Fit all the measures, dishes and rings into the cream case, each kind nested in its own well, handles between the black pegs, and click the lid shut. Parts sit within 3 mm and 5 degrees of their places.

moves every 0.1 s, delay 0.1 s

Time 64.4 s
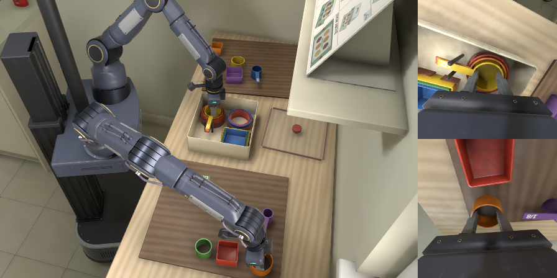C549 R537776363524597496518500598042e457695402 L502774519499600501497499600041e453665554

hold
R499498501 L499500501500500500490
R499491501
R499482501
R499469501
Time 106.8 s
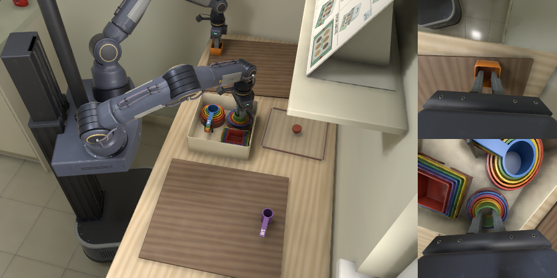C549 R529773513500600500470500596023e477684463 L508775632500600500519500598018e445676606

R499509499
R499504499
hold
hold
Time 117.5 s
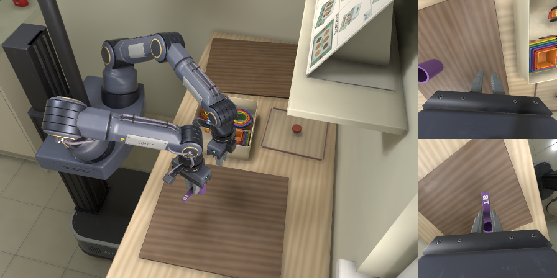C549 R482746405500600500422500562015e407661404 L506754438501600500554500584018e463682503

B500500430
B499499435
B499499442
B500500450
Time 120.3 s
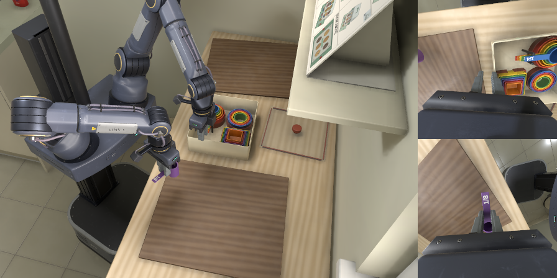C549 R463747428500600499425500566015e392662407 L493752472501600500540500592018e460650528

R516500537501494499500 L512498549500490500500
R515500536500494499500 L512499549501490500500
R515500536500494500500 L512499550501490500500
R515500538500494500500 L512498550500490500500
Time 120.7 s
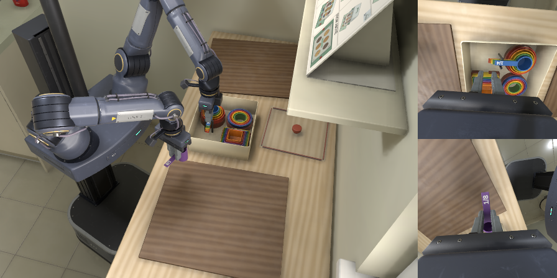C549 R469747442500600500420500559015e403664412 L498752491500600500527500596018e457647542

R516500540500493500500e529510516 L512498550500490500500
R517500541500493499500e530511518 L512498550500490500500
R517500540500493499500 L512498548501490500500
R517500540501493500500 L512498549501489500500
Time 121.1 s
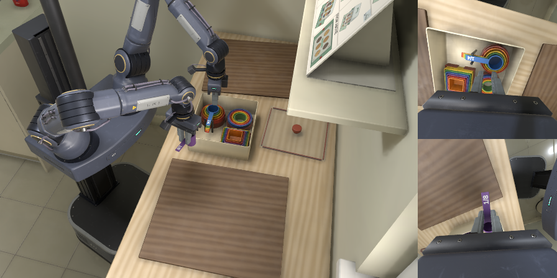C549 R478748461500600499413500550015e416668419 L504752516500600499510501600018e453646552

R517501540500493500500 L512498550500490500500
R516501540500493499500 L511498549500490500500
R517500541500493499500 L511498550501490500500
R517500540501493500500 L512498549501490500500
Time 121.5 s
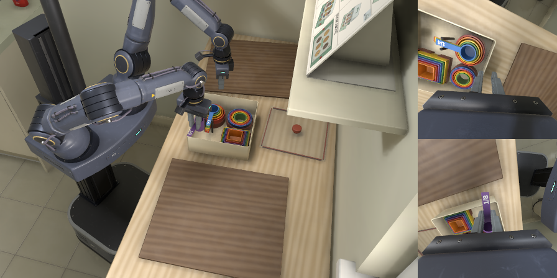C549 R486748479500600500408500540015e427672431 L510751538500600499494501600018e450646558

R517500540501493500500 L512498549501490500500
R515500538500494499500e519517532 L511497548500490500500
R514501536500494499500 L510497548500490499500
R513501531500494499500 L509497542501491499500
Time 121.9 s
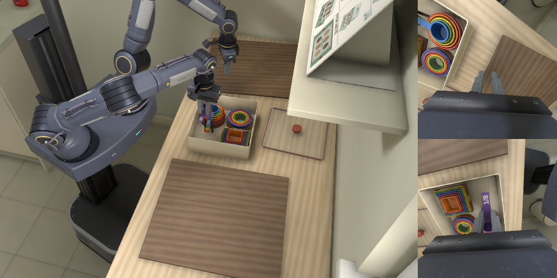C549 R494748497500600500405500531015e436678445 L516750559500600500478500598018e452647559

R511500526500495499500 L508498535501492500500
R507500519500497500500 L505498524500495500500
R503500511500498500500 L502498514500497500500
R500499505 L500498507
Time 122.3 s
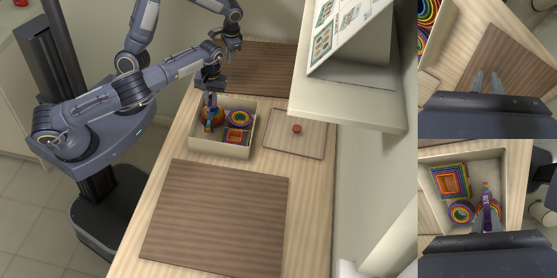C549 R499749509500600499403500524015e441684457 L520750575500600500467500595018e455649560

hold
R499499500
hold
hold
hold
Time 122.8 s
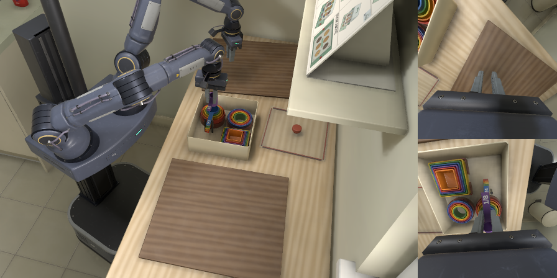C549 R500749510500600500403500523015e441684458 L521750577500600500466500594018e456649560

R498499499 L498499498
R498499497 L498499497
L498499497
R498499499
hold
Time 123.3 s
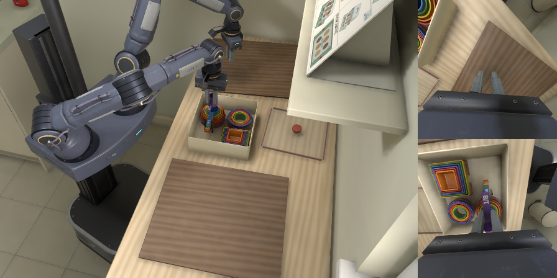C549 R500749510500600500403500523015e441684458 L520750576500600500466500594018e456649560

hold
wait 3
R498504502
R498510503501500500500
R499513502
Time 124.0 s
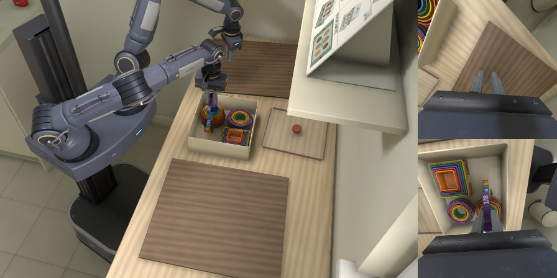C549 R499750510500600500403500523015e441684458 L520750576500600500466500594018e456649560

R499515500
R499518500
R499519500
R498519500500500499500
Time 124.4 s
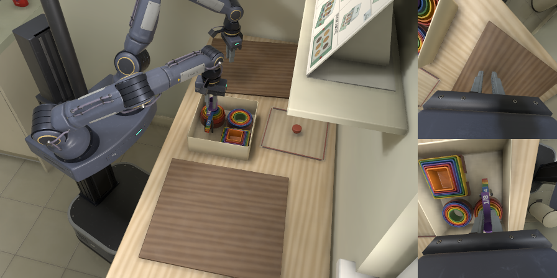C549 R500757511500600500403500523015e442687458 L520750576500600500466500594018e456649560

R498518500
R499515500
R499511500
R498505499
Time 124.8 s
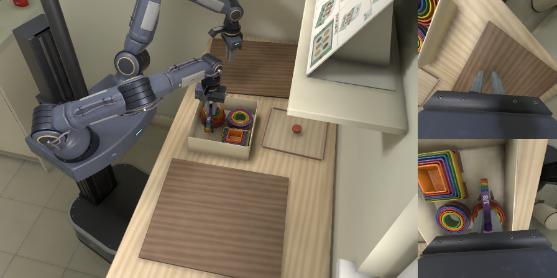C549 R500765511500600500403500523015e444690457 L520750576500600500466500594018e456649560

hold
hold
R499499500
R499499500500500500510 L499499499500500499536
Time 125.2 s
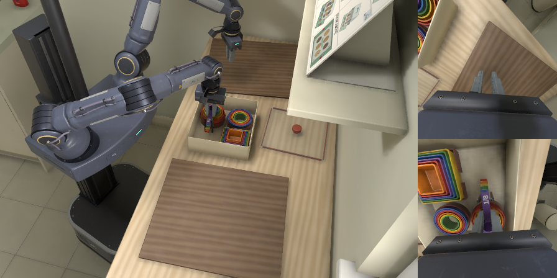C549 R499767510501600500403500523015e444690457 L520750576500600500466500594018e456649560

R499499500500500500506 L504500494500501499500
L509500487501502499500
L517501478501503498500
L524502471501504497500
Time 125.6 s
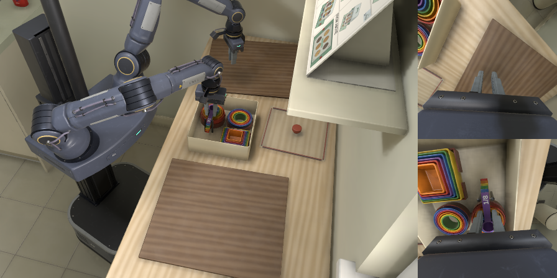C549 R500767511500600500403500523020e444690457 L523750573501600500468500595018e457649559

L529503465501505497500
L531503463501505497500
R498495500 L531503462501505496500
R498490500 L531503461500505496500
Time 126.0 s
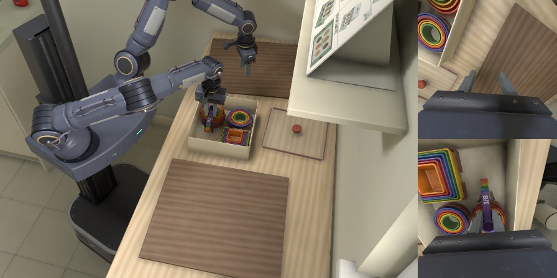C549 R500767511500600500403500523021e444690457 L537752557505600502475500597054e465652553

R498483498500505500500 L531504462500505496500
R498478495500510500500e496492496 L532504462501506496500
R496478486500514500500 L532504461501506496500
R494482476500516500500 L531505461500505496500
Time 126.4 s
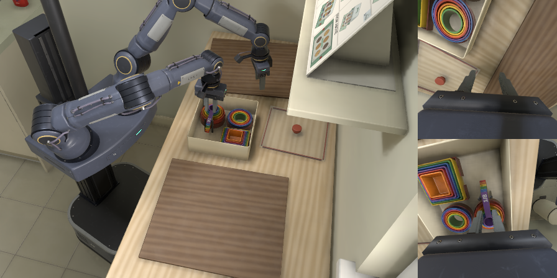C549 R499760510500600500405500530021e443687456 L550754542510599502482500598054e475658544

R493488470500517500500 L531505462500505496500
R492493468500518500500 L532505462500505496500
R492496467500518500500 L531506463500505495500
R493496468500517501500 L531507463500506495500
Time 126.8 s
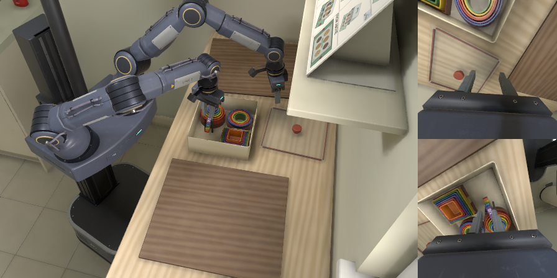C549 R497755498501600500416501554021e438680447 L564756525515599502490500600054e484666535

R493496468500517501500 L531508462500506496500
R492496467500517500500 L530509464500505496500
R492495466500518500500e488492478 L526509468500504496500
R492495466500518500500e488494479 L522507473500504497500
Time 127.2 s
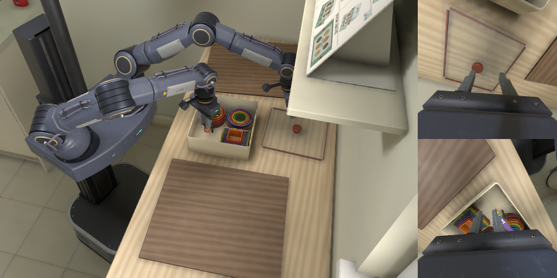C549 R494754483500600500433500574021e433675438 L578761508521598500498500600054e493679526

R492496467500517500500 L515505482500503498500
R492496467500517500500 L508503490500502498500
R492495467500518500500 L503501495
R492495467500518500500 L500500498
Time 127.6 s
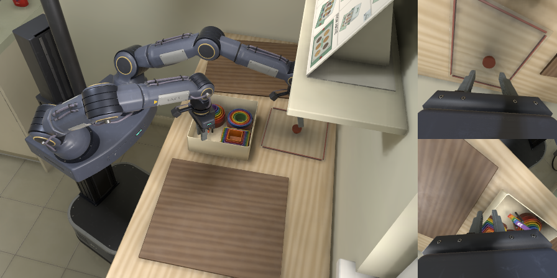C549 R491752467501600500458500591021e426672429 L586764499524597499503500600054e497690521

R493496467500517501500
R492496467500517501500
R492497467500517500500
R492497467500518500500
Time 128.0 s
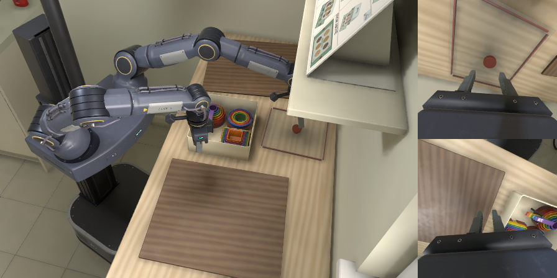C549 R488750452500600500484500599021e420668424 L586764499524597499503500600054e498690521

R492498467500518500500
R493499468500517500500e490499487
R494499470500515500500e491500488
R494500476500512500500e493500493
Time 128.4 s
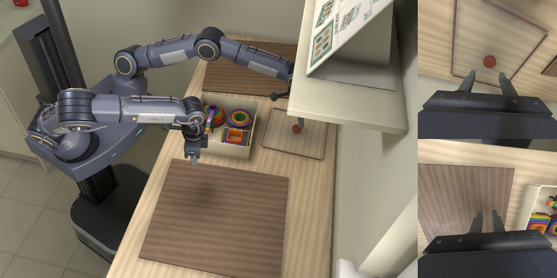C549 R485750438500600501510499599021e414666418 L586764499524597499503500600054e498690521

R495499484499509500500e496500496
R497499490499505500500
R498499496500502500500
hold
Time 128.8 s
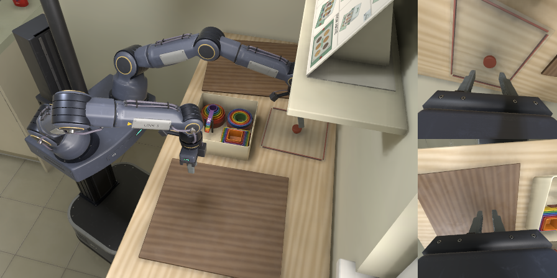C549 R484750432500600500521500598021e411666416 L586764499524597499503500600054e498690521

R499499500
hold
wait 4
L498511503
L498524505
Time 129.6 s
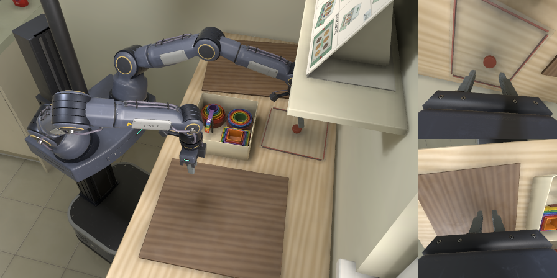C549 R484750432500600500522500598021e411666416 L586764499525597499503500600054e498690521

L499530504
L499529501
L498521500
L498512500
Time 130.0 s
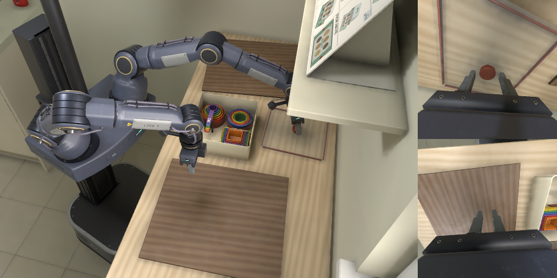C549 R484750432500600500522500598021e411666416 L586777501524597499503500600054e500694521

L498505500
hold
hold
L499498500500500500460
L499498500500500500460
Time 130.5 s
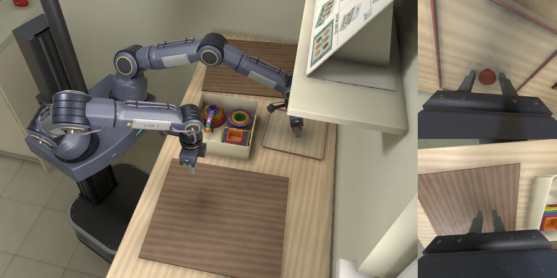C549 R484750432500600500522500598021e411666416 L586780501524597499503500600054e500696520

L499499500500500500460
L499499500500500500460
L499499500500500500462
hold
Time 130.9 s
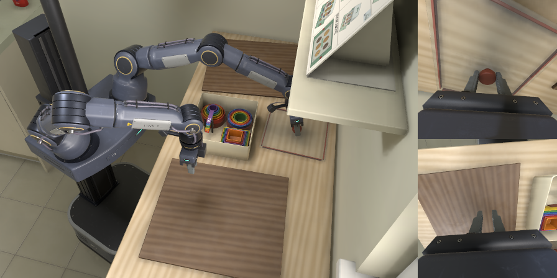C549 R484750432500600500522500598021e411666416 L586780501524597499503500600037e500696520

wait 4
L498491500
L498481500
L499466500
L498456500500501499500
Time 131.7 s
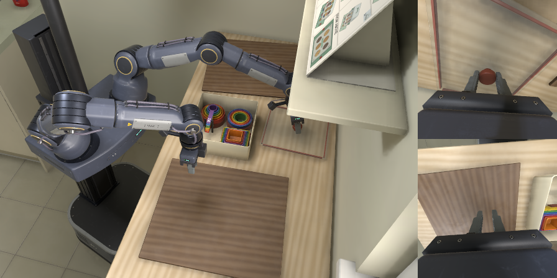C549 R484750432500600500522500598021e411666416 L586775501524597499503500600037e500694521

L497454500500505499500
L493457500500509500500
L484468500500513500500
L474479500500517500500
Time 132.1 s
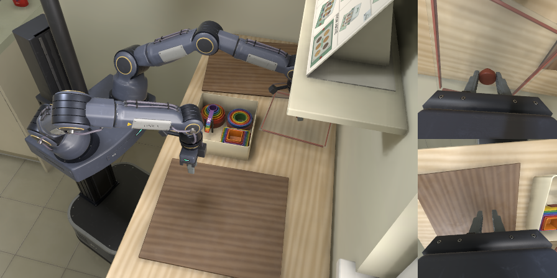C549 R484750432500600500522500598021e411666416 L585758501524597497511500599037e496686523

L467488500500519500500
L465495500500518500500
L466499500500518501500
L465498500500518501500
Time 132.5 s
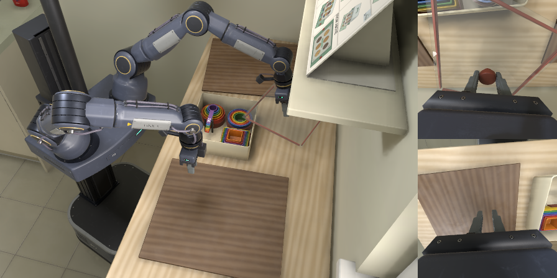C549 R484750432500600500522500598021e411666416 L571753501523597490540500592037e488671530

L465498501500518500500
L464498500500518500500
L465498500500518500500
L465498500500518500500
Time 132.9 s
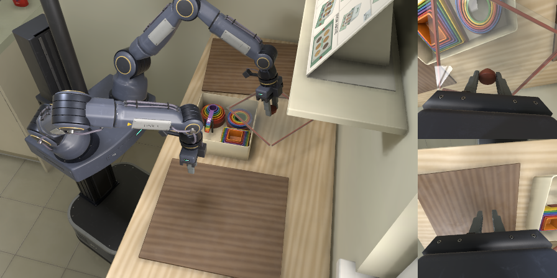C549 R484750432500600500522500598021e411666416 L556753501519597484565500576037e480662537

L465498500500518501500
L465498500500518501500
L465498500500518500500
L466498500500518500500
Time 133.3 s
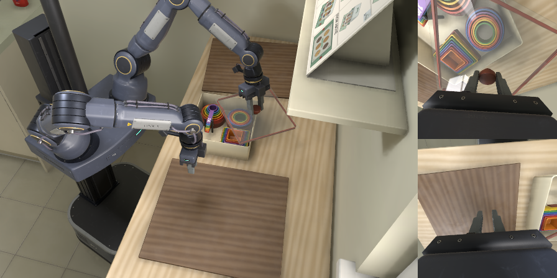C549 R484750432500600500522500598021e411666416 L541753501514597479583500555037e474657545

L465499500501518500500
L465499500501518500500
L465499500500518500500
L466499500500518501500
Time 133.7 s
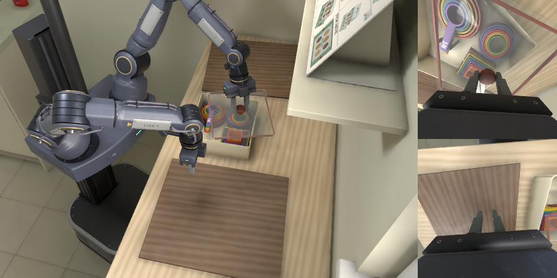C549 R484750432500600500522500598021e411666416 L526753501508597477596499529037e467653550

L471500500500515501500
L475501500500513500500
L482502500500509500500
L490502500500505500500
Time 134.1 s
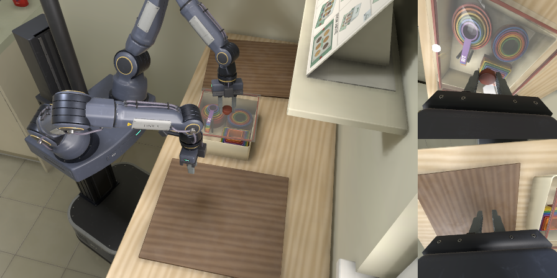C549 R484750432500600500522500598021e411666416 L514754501502597476600499507037e463651554

L495501500500503500500
hold
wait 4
L499499501
hold
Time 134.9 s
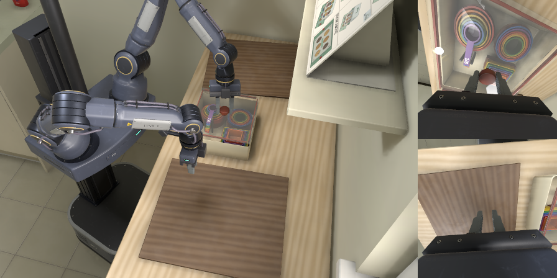C549 R484750432500600500522500598021e411666416 L512755501501597476600500503037e462651554

hold
hold
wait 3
L499503499
L499508498500499500500
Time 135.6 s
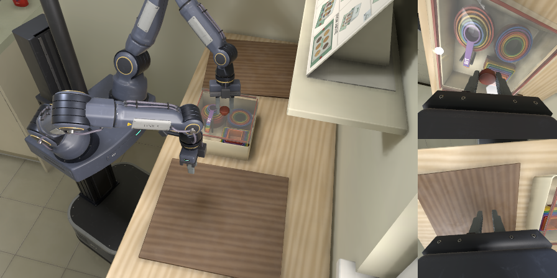C549 R484750432500600500522500598021e411666416 L512755501501597476600500504037e462651554

L499508499
L499506500
L499505500
L499505500
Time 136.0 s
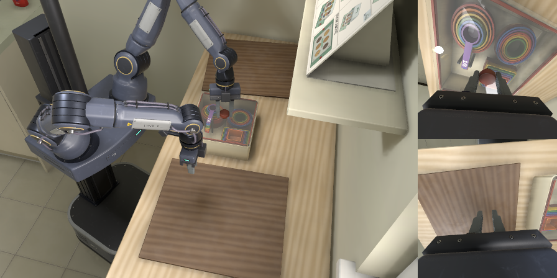C549 R484750432500600500522500598021e411666416 L512759501501597476600500504037e465652553

L499506500
L499509500
hold
L499508500
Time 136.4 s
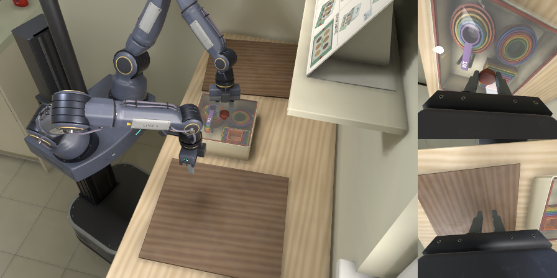C549 R484750432500600500522500598021e411666416 L512760501501597476600500504037e466652553

L499504500500500500500
L499501500
hold
L499500500
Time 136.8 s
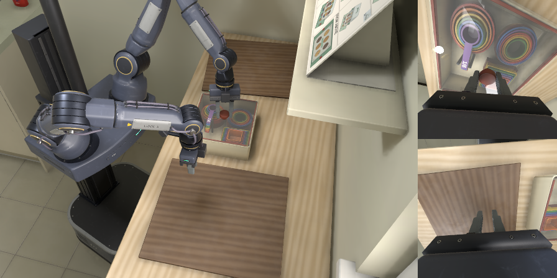C549 R484750431500600500522500598021e411666416 L512760501501597476600500504037e465652553

hold
hold
L499498500
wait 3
L499499500500500500517
hold
hold
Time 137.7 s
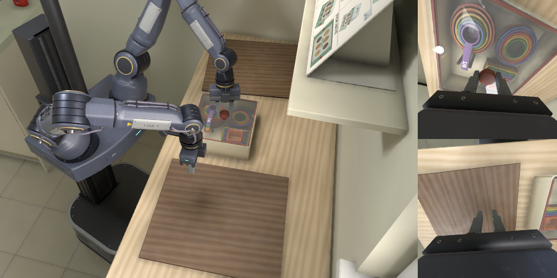C549 R484750432500600500522500598021e411666416 L512760501501597476600500504037e465652553

hold
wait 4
L499498500
L499496500
L498490500
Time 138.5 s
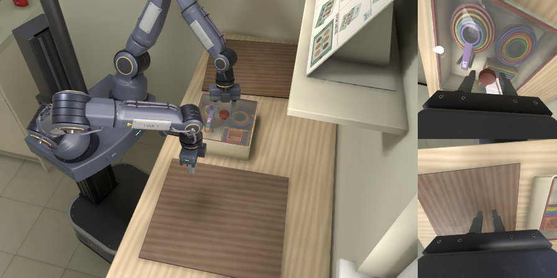C549 R484750432500600500522500598021e411666416 L512760501501597476600500504054e465652553

L497479500
L495470501
L489464504
L483463507
